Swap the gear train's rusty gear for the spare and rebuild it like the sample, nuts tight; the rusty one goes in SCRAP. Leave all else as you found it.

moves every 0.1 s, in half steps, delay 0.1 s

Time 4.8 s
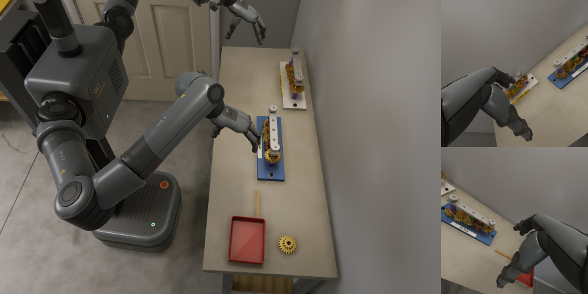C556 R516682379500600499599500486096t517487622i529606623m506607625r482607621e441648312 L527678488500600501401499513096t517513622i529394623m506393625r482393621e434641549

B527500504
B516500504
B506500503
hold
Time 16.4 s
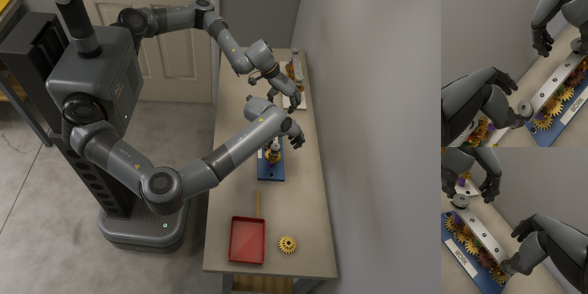C556 R551715395500600499597500524059t521507624i527583625m506583624r484584621e466665324 L554715437501600501406500534058t513492623i527417625m506417624r484417621e483678522

R482500494t497502500 L484500505t503499500
Rt498502500 L492500505t503498500
R499498506t498502500 L497500506e500494502
Rt499502500 Le500494502
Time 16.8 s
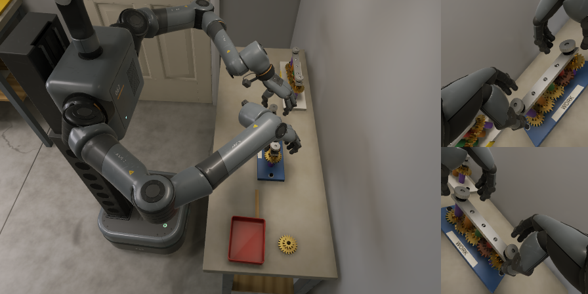C556 R548715393500600499597500523057t517509624i527583625m506583625r484584621e464664322 L551715437501600501406500534057t516491623i527417625m506417624r484417621e482677524

L502500500
L502500496
L516498479
L531500465
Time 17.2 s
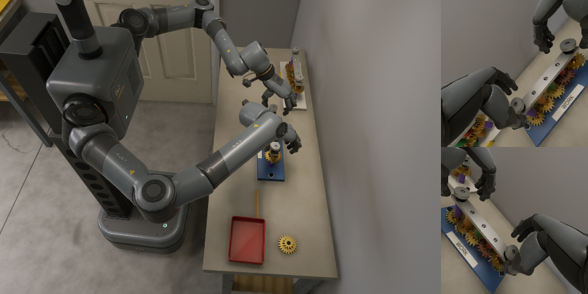C556 R548715393499600499597501523056t517510624i527583625m506583625r484584621e465664323 L552715437500600501406500534057t516490623i527417625m506417624r484417621e484677522

L535500467t501499500
L538500483t500493501
L538500505t497491501
L532502525t496493500
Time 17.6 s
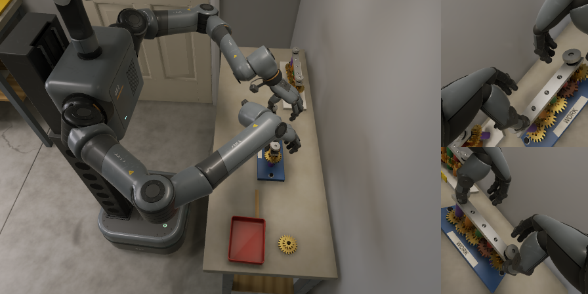C556 R548715393500600500597501523056t517510624i527583625m506583625r484584621e465664322 L559715430500600501406500534057t521491624i527417625m506417624r484417621e488678515

L517502538t494497500
R497498506 L498502542t495502500
L479502532t496505500
R498498500 L466502517t498507500
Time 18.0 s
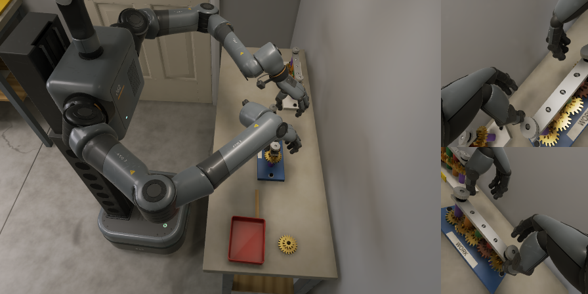C556 R548715394499600500597501523056t517510624i527583625m506583624r484584621e465664323 L562715437500600501406500534049t515483624i527417625m506417624r484417621e485677520

R498500496 L466502495t501507500e491496515
R500500496 L470500481t502506500
R500500496 L469500485t504503500
L470500497t506499500
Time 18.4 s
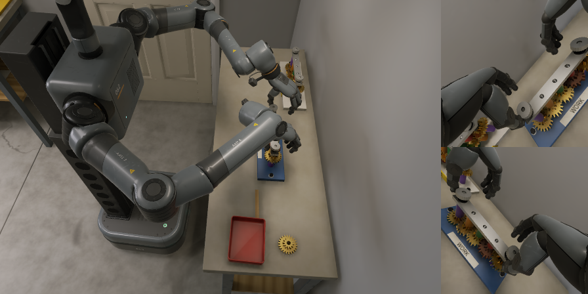C556 R548715394499600499597501524056t517510624i527583625m506583624r484584621e465664323 L555715437500600501406500534060t512494623i527417625m506417624r484417621e483677522

L482500504t504497500
Lt502497500
R500500502 L498500504t500498500
hold
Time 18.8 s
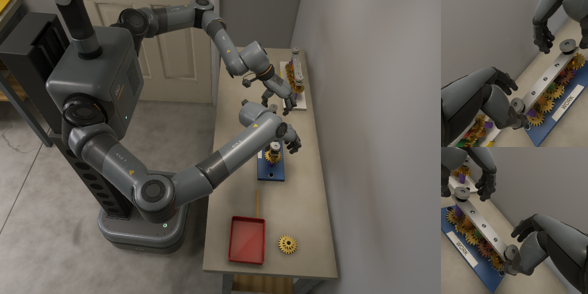C556 R548715393499600499597501523056t517510624i527583625m506583624r484584621e465664322 L551715437501600501406500534057t517490623i527417625m506417624r484417621e482677524

R498500500t500503500i500497500m500497500r500497500 Lt500497500i500503500m500503500r500503500
R490498499t500508500i499492500m500492500r501492500 L492498501t500491500i499508500m500508500r501508500
R484496499t500512500i499488500m500488500r501488500 L484496505t500488500i499512500m500512500r501512500
R488496499t500511500i499488500m500488500r501488500 L486496503t500488500i499512500m500512500r501512500
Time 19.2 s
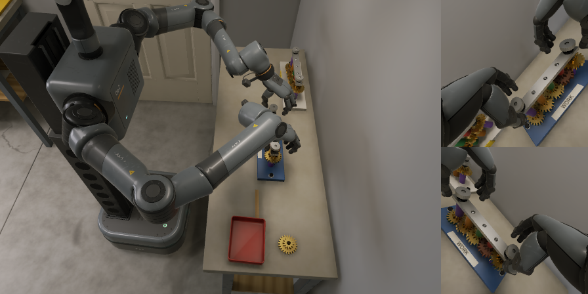C556 R547715393499600500597501523047t517515624i526578625m506578625r485579621e464664321 L550715438500600501406500534047t517485623i526422625m506422624r485422621e482677525

Rt500510500i499488500m500488500r501488500 Lt500490500i499512500m500512500r501512500
Rt500510500i499488500m500488500r501488500 Lt500491500i499512500m500512500r501512500
Rt500510500i499494500m500495500r501494500 Lt500491500i499506500m500505500r500505500
R500500500500492500500t500502499i500498499m500499499r500495500 L500500500500492500500t500499499i500503499m500500499r500504500
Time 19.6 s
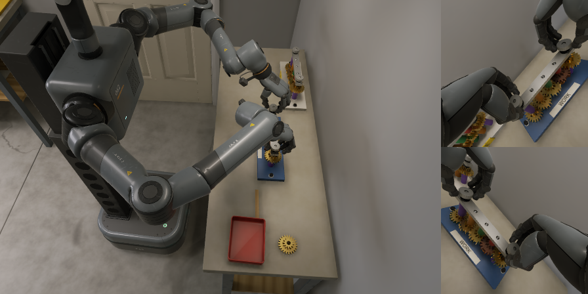C556 R546714393500600500597500523023t517525624i525565625m506565625r486564621e463664321 L549715438501600501406500534023t517475624i525435626m506435625r486437621e481677525

R498500500500486500500t501512496i500495497m500498498 L498502502500484500500t501489496i500506497m500501498
R500502500500482500500t502520493i499489496m500494497 L500502500500482500500t502481494i499512496m500505498
R500500500500482500500t502522493i499488496m500493497 L500500500500482500500t502480494i499513496m500506498
R500500500500484500500t502515496i499490498m500493498r500499500 L500500500500484500500t502479494i499515496m500508498r500502500
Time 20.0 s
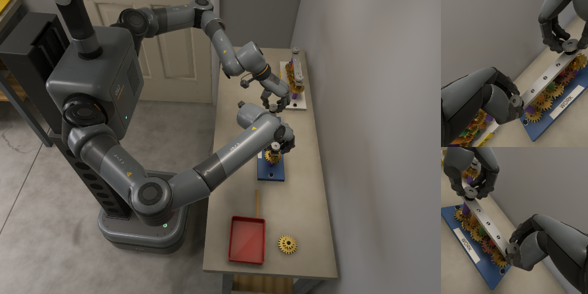C556 R546714393500600499594501534021t517527623i525565624m506566625r486561621e463665321 L549715438500600501403500524022t517473623i525434625m506435624r486439621e482678523

R500500500500486500500r500498500 L500500500500486500500r500503500
R500500500500490500500t502514496 L500500502500490500500
Li499515495m500508497
R500500500
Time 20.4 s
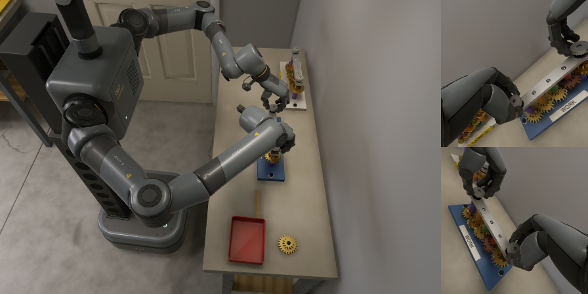C556 R546714393500600499591501542021t517527623i525565625m506566625r486559621e462666320 L549715438501600501401501515021t516473623i525435625m506435625r486441621e483678522

hold
hold
R500498500500494500500 L500498500500494500500
R500498500500488500500 L500498500500488500500
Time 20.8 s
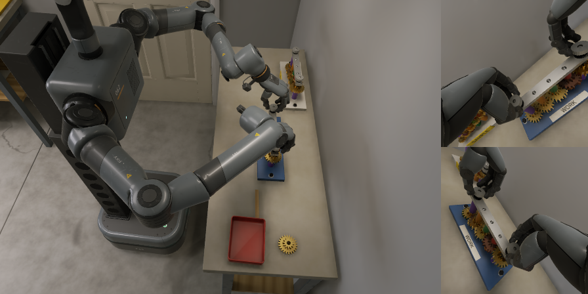C556 R546714393500600499590501543021t517527623i525564625m506566625r486559621e462666320 L549715438501600501401501514021t516473623i525435625m506435625r486442621e483678522

R500496500 L500496500500486500500
R500496500500496500500 L500496500500488500500
R500496500 L500496500
R500496500
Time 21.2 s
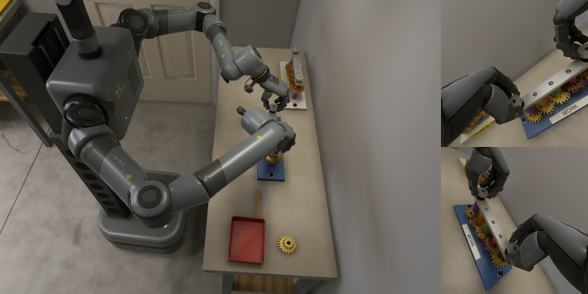C556 R546714393500600499588501548021t517527623i525564625m506566625r486559621e462666320 L549714438501600501400500505021t516473623i525435625m506435625r486442621e484679520

Lt504479493
L500498500
hold
hold
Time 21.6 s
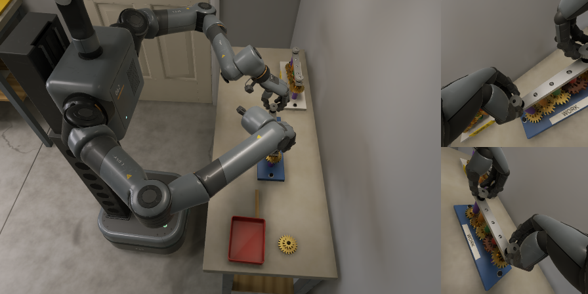C556 R546713393500600499588501548021t517527623i525564625m506566625r486559621e462666320 L549714438501600501400501505021t517473623i525435625m506435625r486442621e484679520

R498476500 L498476500
R494456499500502500500 L494456499500502500500
R466458499500510500500t502516496i499490497 L468458501500510500500e495474516
R436476496500516500500t502515496i499491497 L440474503500520500500
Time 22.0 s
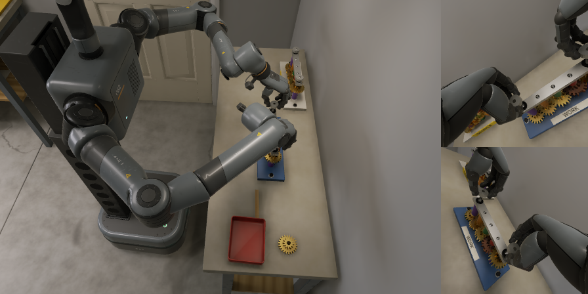C556 R545708393499600499589501546021t517527623i525564625m506566625r486559621e461663319 L548708438501600501400501506021t517473623i525435625m506435625r486442621e484675522

R416508495500520500500t502517495i499489496m500493497 L421508505500528500500
R412540494500522500500t503520494i499488496m500492497 L417544505500528500500
R428572496500518502500t503522493i499487496 L437574505500522500500
R448590497500514502500m500492497 L460592502500516502500
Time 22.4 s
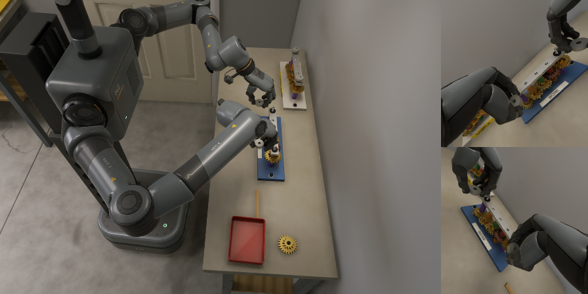C556 R527712392500600499595500532021t517527623i525564624m506565625r486559621e452661312 L532713438501600500403501526021t517473623i525435625m506435625r486442621e476678531

R456598496500512502500 L472602502500512502500
R460598496500510502500 L476600500500510500500e477536508
R472590498500506500500 L484590501e482534504
R484580499 L492578501500502500500e486532499
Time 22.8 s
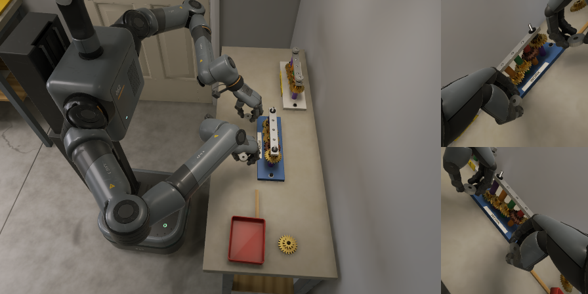C556 R518733391499600499597501524021t517527623i525564625m506566625r486559621e450669310 L526734439501600501406500534021t517473623i525435625m506435625r486442621e471686533

R494558499 L496556502
R498536500 L500536500
R498516500 L500516500
hold
